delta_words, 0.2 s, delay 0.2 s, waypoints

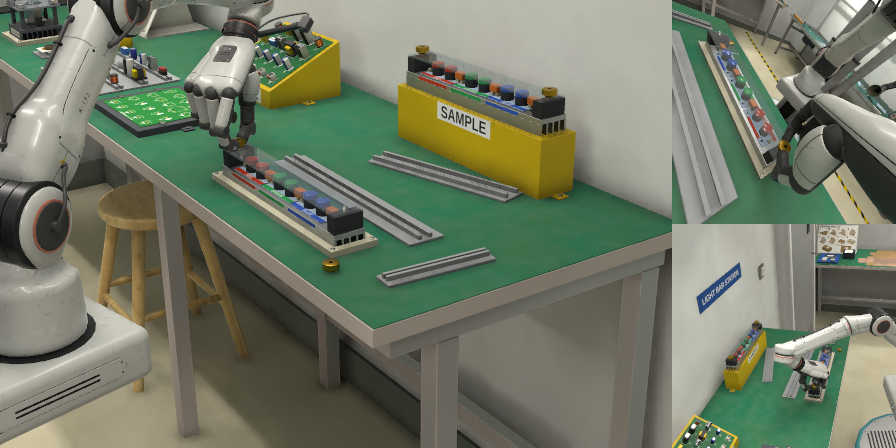R -193 630 1817, 0 100 -5, -38 -4 -92, 6, tips 24 47 154, 26 84 156, 9 64 89, -15 61 79, -31 60 72. Base. Camera 688, -1 39 92, 100 3 0

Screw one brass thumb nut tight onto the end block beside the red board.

R left 1 away 1 tipaway 1 cw 33 tipleft 1 close 6t504515494i503487492m500500501r500500500l501500500 B500499500
